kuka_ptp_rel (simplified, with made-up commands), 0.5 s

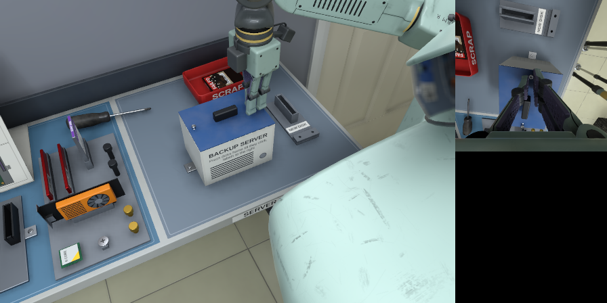R joints 68 112 -61 119 124 -103 -38, 574 -2 132, 0 0 -100, -99 -16 0, 8. Torso joints 560. Camera 104 249 611, 60 -24 -77, -42 -91 -4

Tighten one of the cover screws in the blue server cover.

PTP_REL {A1 1.45, A2 2.72, A3 -1.87, A4 -1.05, A5 1.01, A6 2.41, A7 60.83}
GRIP(0.0)
